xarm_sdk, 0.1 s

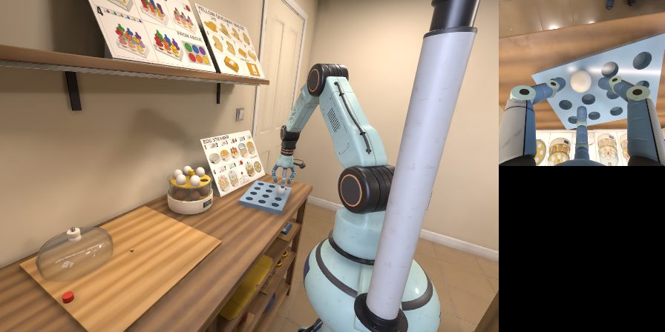R 355 -397 89, 1 -1 -100, 61 79 0, 57, tips 0 -37 147, 32 18 146, -31 18 147. Base. Camera 21 619 540, 43 -83 -34, -87 -49 8
arm.set_servo_cartesian([355.1, -397.3, 89.2, -179.9, 0.6, 142.2])
arm.set_gripper_position(343)
arm.move_thumb(0.0, -36.7, 146.8)
arm.move_index(32.0, 18.4, 146.5)
arm.move_middle(-31.5, 18.2, 146.5)
base.move(0.0, 0.0, 0.0)

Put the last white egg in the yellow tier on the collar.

arm.set_servo_cartesian([355.1, -398.3, 65.2, -179.9, 0.6, 142.2])
arm.set_gripper_position(284)
arm.move_thumb(0.0, -30.7, 146.9)
arm.move_index(28.0, 16.4, 146.5)
arm.move_middle(-27.5, 16.2, 146.5)
base.move(0.0, -0.2, 0.0)
